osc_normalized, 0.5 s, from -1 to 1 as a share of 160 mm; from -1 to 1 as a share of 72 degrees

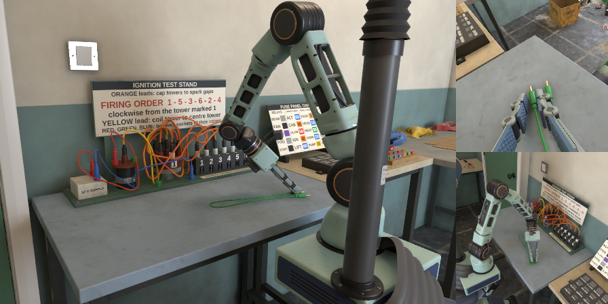R 336 -132 25, -29 -65 -70, -92 40 0, 18. Base. Camera -398 655 387, 79 -57 -23, -58 -81 2

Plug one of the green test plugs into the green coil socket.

[-0.002, -0.005, -0.017, -0.002, 0.001, 0.006, 0.99, 0.000, 0.000, 0.000]
